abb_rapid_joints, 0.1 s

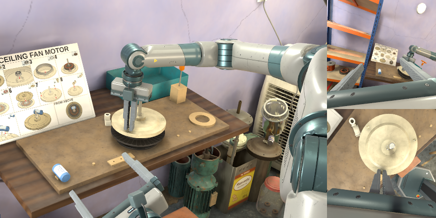R joints 65 46 -70 93 -107 93 130, 635 -315 117, 0 0 -100, -100 -6 0, 8. L joints -6 20 16 144 -114 58 4, 502 202 307, 77 -63 -8, -55 -72 43, 128. Torso joints 759. Base. Camera 190 914 920, 23 -85 -48, -95 -31 10
T_ROB_R: MoveAbsJ [65.3,45.6,-69.6,92.8,-107.1,93.0,130.4], vmax, fine, tool0;
T_ROB_R: g_MoveTo 7.9;
T_ROB_L: MoveAbsJ [-6.3,20.2,15.8,144.1,-113.7,58.3,4.0], vmax, fine, tool0;
T_ROB_L: g_MoveTo 128.0;
Set_torso [759.1];
Set_base [0.0,0.0,0.0];

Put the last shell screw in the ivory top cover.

T_ROB_R: MoveAbsJ [64.8,45.4,-69.8,92.4,-107.5,92.4,130.5], vmax, fine, tool0;
T_ROB_R: g_MoveTo 0.0;
